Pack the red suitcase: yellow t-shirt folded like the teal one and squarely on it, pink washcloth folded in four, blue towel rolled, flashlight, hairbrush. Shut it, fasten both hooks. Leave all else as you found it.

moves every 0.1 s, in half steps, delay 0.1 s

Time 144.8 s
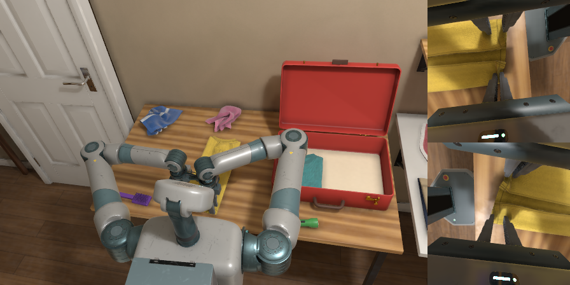C546 R464822461500600500528500596027e547750478 L436822472499600499473499404007e353756488

R501488496
R500488497500500500503
R500490497
R501494496
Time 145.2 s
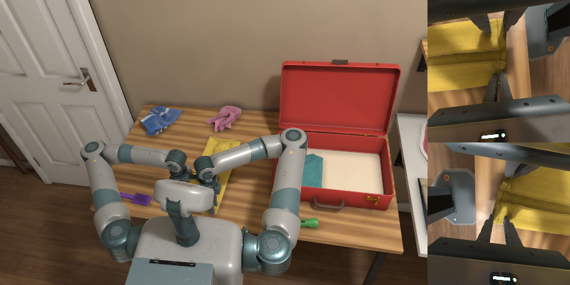C546 R464820461500600500528500596030e547749478 L436822472499600499473499404007e353756488

R500496493
R500498493502500501500
hold
R501498496502500501503
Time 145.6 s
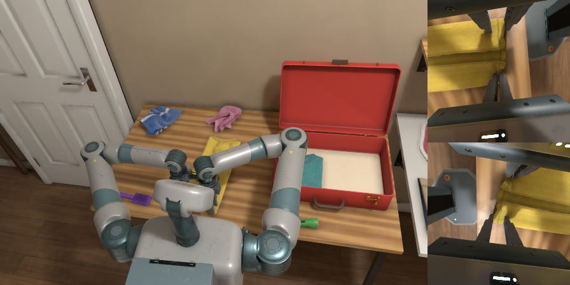C546 R464820460500600500528500596030e546748478 L436821472499600499473499404007e353756488

hold
hold
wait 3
R500502500
R500508500
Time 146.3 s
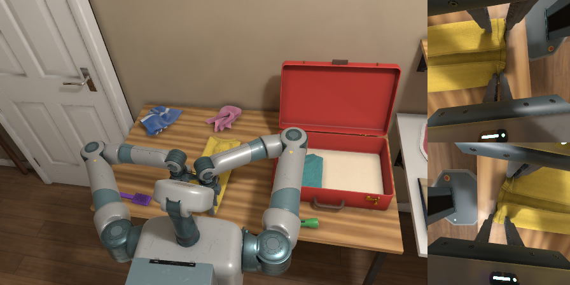C546 R464819460500600501528500596033e547748478 L436822472499600499473499404007e353756488

R500512500
R501516498500500500497
R501516498
R501514498
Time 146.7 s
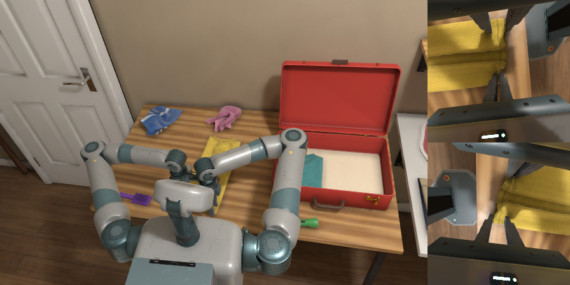C546 R464821460500600501528500596030e546750478 L436821472499600499473499404007e353756488

hold
R501506498
R501504498
R500504497498500499503
